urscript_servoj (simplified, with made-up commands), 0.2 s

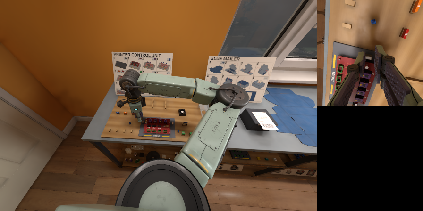R joints 42 96 -83 127 -81 92 -20, 581 140 72, 0 0 -100, 97 26 0, 17. Torso joints 589. Base. Head 4 48. Camera 235 6 567, 67 5 -74, 7 -100 0
servoj([0.7401, 1.6669, -1.4422, 2.2137, -1.4186, 1.6139, -0.3476])
rq_move(219)
set_torso([0.589])
set_base([0.000, 0.000, 0.0000])
set_head([0.0693, 0.8392])

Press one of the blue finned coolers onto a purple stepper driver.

servoj([0.6367, 1.6582, -1.4709, 2.1847, -1.4432, 1.6004, -0.4314])
set_base([0.000, 0.000, -0.0005])
